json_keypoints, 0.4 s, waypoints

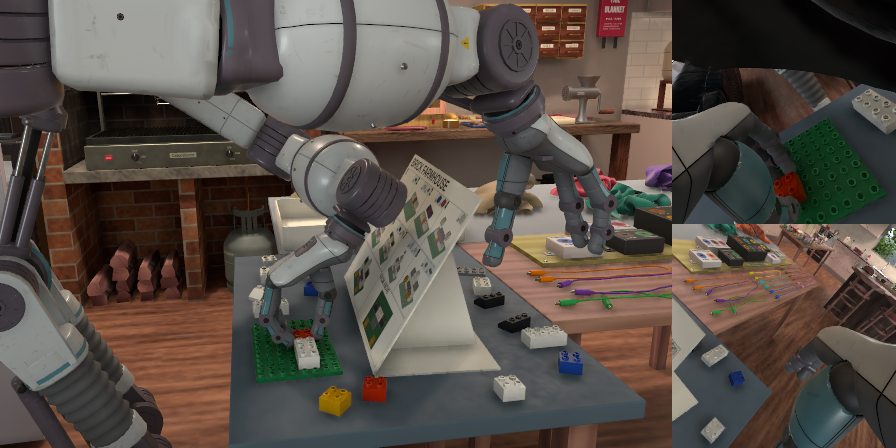R 504 -611 1012, 1 0 -100, 100 -1 1, 119, tips 21 -14 152, 30 130 154, 6 130 155. L 307 -305 813, 3 0 -100, 97 -24 2, 25, tips 21 -33 153, 34 -79 155, 9 -79 154. Base. Camera -4 -1130 1224, 40 88 -26, 91 -42 -2
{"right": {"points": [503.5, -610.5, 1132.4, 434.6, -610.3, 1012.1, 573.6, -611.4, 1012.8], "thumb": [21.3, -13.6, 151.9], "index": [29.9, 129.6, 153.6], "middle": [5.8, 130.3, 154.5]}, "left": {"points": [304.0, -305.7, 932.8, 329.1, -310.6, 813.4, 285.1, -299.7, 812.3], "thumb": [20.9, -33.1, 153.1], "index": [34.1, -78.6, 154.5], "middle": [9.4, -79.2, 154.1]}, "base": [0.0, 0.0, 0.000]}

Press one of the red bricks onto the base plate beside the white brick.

{"right": {"points": [504.0, -611.2, 1132.7, 435.2, -610.8, 1012.3, 574.2, -611.9, 1013.1], "thumb": [21.2, -13.5, 151.9], "index": [30.0, 129.5, 153.6]}, "left": {"points": [304.0, -306.0, 933.6, 330.5, -310.9, 814.2, 283.5, -299.3, 813.1], "thumb": [20.9, -31.1, 153.1], "index": [34.0, -80.6, 154.7], "middle": [9.4, -80.2, 154.1]}}
